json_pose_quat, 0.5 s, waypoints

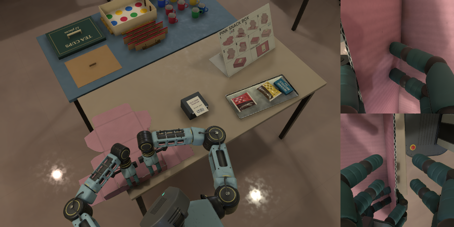R 396 -60 872, -21 0 -98, -98 0 21, 34, tips 19 -24 131, 19 26 131, -19 25 131, -19 -25 131. L 404 53 790, -39 0 -92, 92 1 -39, 0, tips 18 -2 128, 19 -16 129, -19 -17 129, -19 -3 125. Base. Camera -121 79 2224, 47 -22 -85, -46 -89 -2
{"right": {"position": [0.396, -0.060, 0.872], "rotation": [0.074, 0.702, -0.704, -0.074], "gripper": 0.034, "thumb": [0.019, -0.024, 0.131], "index": [0.019, 0.026, 0.131], "middle": [-0.019, 0.025, 0.131], "ring": [-0.019, -0.025, 0.131]}, "left": {"position": [0.404, 0.053, 0.790], "rotation": [0.144, -0.690, -0.695, 0.140], "gripper": 0.000, "thumb": [0.018, -0.002, 0.128], "index": [0.019, -0.016, 0.129], "middle": [-0.019, -0.017, 0.129], "ring": [-0.019, -0.003, 0.125]}, "base": [0.000, 0.000, 0.000]}

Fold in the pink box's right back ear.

{"right": {"position": [0.406, -0.060, 0.805], "rotation": [0.075, 0.705, -0.702, -0.074], "gripper": 0.014, "thumb": [0.019, -0.015, 0.131], "index": [0.019, 0.015, 0.131], "middle": [-0.019, 0.014, 0.131], "ring": [-0.019, -0.016, 0.131]}, "left": {"position": [0.404, 0.053, 0.786], "rotation": [0.147, -0.692, -0.693, 0.141], "thumb": [0.018, -0.016, 0.119], "index": [0.020, 0.012, 0.114], "middle": [-0.018, 0.004, 0.120], "ring": [-0.019, -0.023, 0.110]}}
